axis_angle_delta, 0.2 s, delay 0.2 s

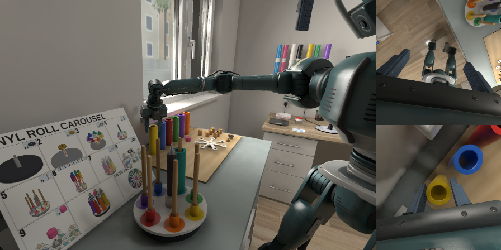R 564 -552 133, 3 -30 -96, -99 -12 1, 46. L 401 114 503, 0 0 -100, 0 -100 0, 110. Base. Camera 699 343 426, -31 -91 -29, -95 32 4

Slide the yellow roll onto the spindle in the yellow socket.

right position: 0.0 0.0 0.7; gripper: 3.8
base: 0.0 0.0 0.0
